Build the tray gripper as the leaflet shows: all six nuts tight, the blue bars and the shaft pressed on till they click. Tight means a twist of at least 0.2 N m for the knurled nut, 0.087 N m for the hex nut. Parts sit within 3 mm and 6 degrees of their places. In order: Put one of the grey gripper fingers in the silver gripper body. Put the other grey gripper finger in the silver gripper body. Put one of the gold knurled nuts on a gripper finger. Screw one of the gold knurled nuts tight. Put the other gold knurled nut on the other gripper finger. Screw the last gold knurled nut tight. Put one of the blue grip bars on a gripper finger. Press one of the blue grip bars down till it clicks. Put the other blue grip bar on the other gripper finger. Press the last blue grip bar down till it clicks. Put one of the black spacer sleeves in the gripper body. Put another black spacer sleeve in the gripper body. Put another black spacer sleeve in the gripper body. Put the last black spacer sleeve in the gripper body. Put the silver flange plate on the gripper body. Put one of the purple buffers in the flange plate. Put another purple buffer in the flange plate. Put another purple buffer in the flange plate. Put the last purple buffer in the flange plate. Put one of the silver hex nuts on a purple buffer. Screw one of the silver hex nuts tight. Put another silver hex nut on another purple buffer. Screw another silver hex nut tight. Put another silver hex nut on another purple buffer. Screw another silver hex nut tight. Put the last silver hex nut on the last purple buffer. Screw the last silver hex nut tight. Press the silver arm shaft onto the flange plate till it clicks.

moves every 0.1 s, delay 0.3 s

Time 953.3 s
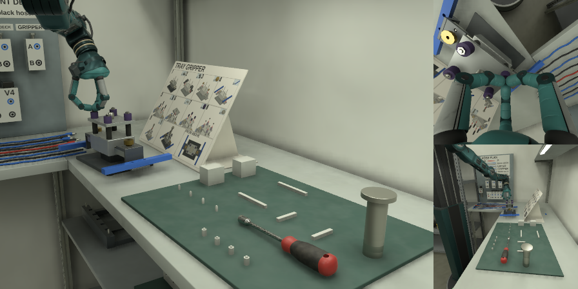C515 R415551541501600500423500564005t500490637i509505637m490506637e409478488

R501501500500447500500t500497500i502501500m498501500
R501501499501442500500t500497500i502501500m497502500
R500501499501441500500t500496500i503502500m497502500
R501500499501440500500
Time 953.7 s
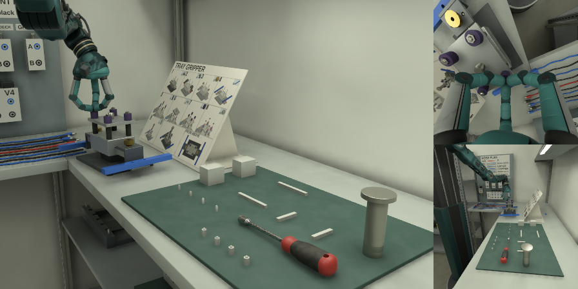C515 R415551541499600500405499531007t500489637i510506637m490506637e408485483

R501500500501441500500t500499500
R501500500501442500500
R500500500501441500500
R500500500501443500500m501500500
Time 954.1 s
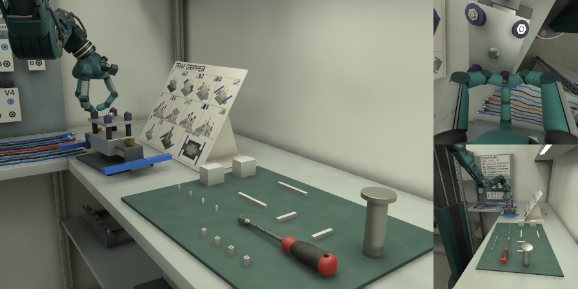C515 R415551541499600499413499450014t500485637i513507637m487508637e409500469

R501499500501461500500
R501499501501483500500
hold
hold
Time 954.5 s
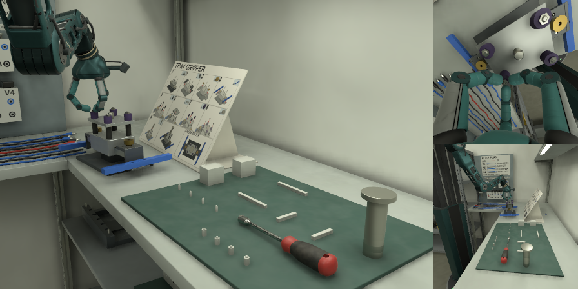C515 R415551541500600500476500403014t500485637i513508637m487508637e414507460

Rt500502500i498499500m502499500
R500500499t500505500i495497500m505497500
Rt500505500
Rt500505500i495497500m505497500
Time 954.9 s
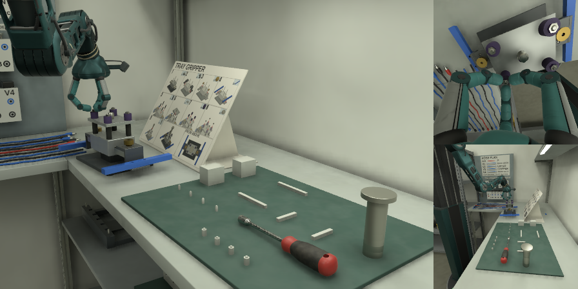C515 R415551541500600500483500401013t500485637i513508637m487507637e415507459

Rt500499499i495497499m501500499
R500501499500504500500t500501499i498499499m502499498
R500502499499523500500t500503497i496498496m505497496
R500502500499544501500t500504498i496498496m506496496
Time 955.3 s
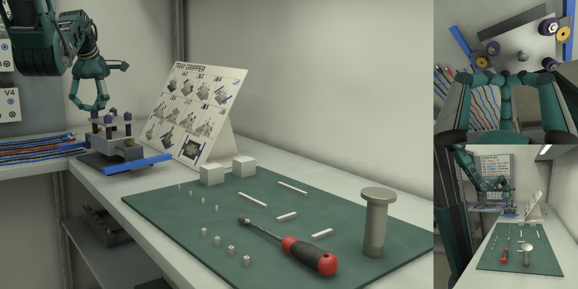C515 R415551541500600500483500401005t500489637i509505638m490506638e415507459

R500501500499556500500
R500501500500559499500
R500501500500559499500
R500501500500559500500
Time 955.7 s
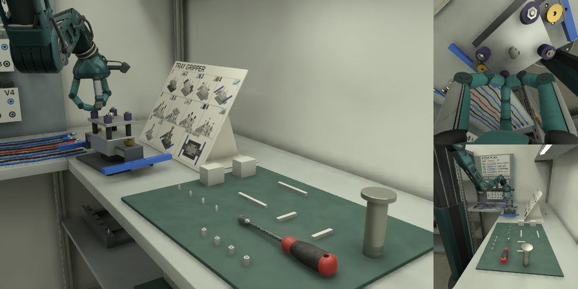C515 R415551541499600500445499417005t500489636i508505637m490506637e413506461

R501501501499558500500
R501501501499558500500
R501501501499557500500
R502501501499553500500
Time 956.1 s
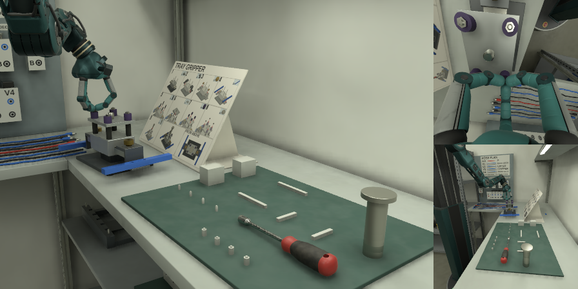C515 R415551541499600501401499486005t500489636i508505637m490506637e409498471

R502501500499536500500
R502501499500516500500
hold
hold
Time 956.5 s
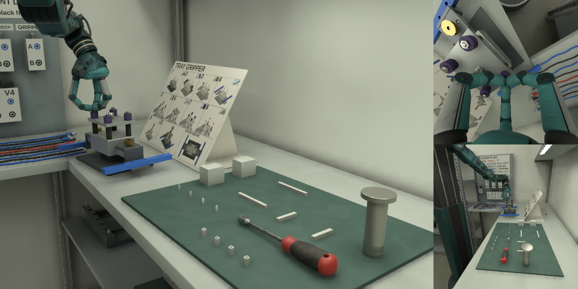C515 R415551541500600500419500559005t500489636i509505637m490506637e408482486

Rm505497497
R502501499499496501500t500501500i498499499m502499499
R502502500500478501500t500499500i501500500m499500500
R501502500500459501500t500498500
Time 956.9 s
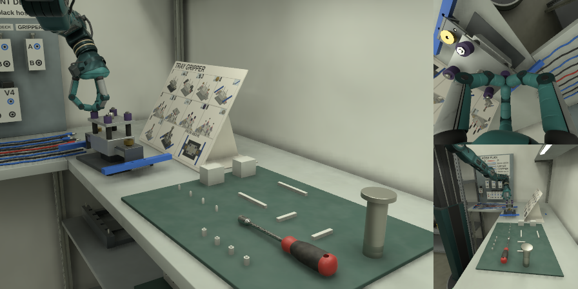C515 R415551541501600500423500564005t500489636i509505637m490506637e409478488

R501502499501447501500t500497500i501501500m498501500
R501501499500442500500t500497500i502501500m497502500
R500501499501440500500t500497500i503502500m497502500
R500501500501439500500m497502500
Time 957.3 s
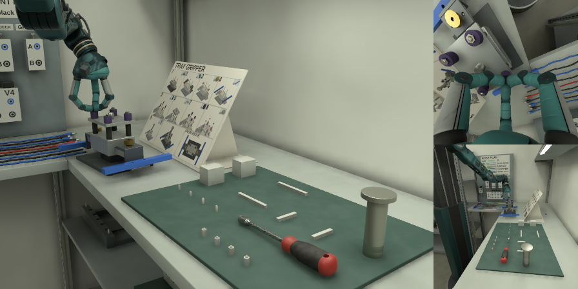C515 R415551541500600500405500532007t500488636i510506637m490506637e408485483

R500500500501439500500m498501500
R501499500501441500500m499500500
R501499500501441500500m501500500
R501499501502443501500
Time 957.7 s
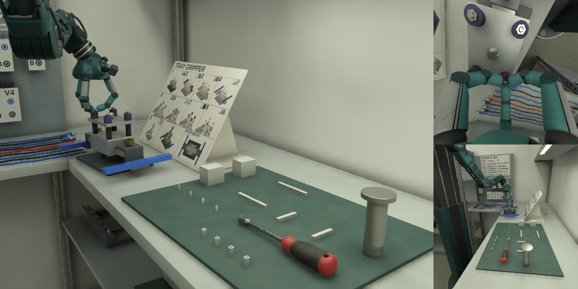C515 R415552541499600499413499451014t500485637i513507637m486508637e409500469

R500499502502460501500
hold
R500500500501496500500
hold
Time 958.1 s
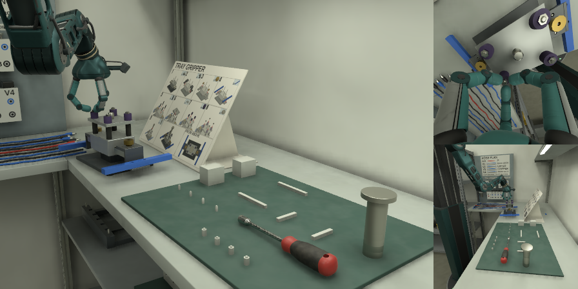C515 R416551541500600499476499403014t500485636i513507637m487508637e414507460

hold
Rt500502500i498499500m502499500
R500500500t500505500i495497500m505497500
hold
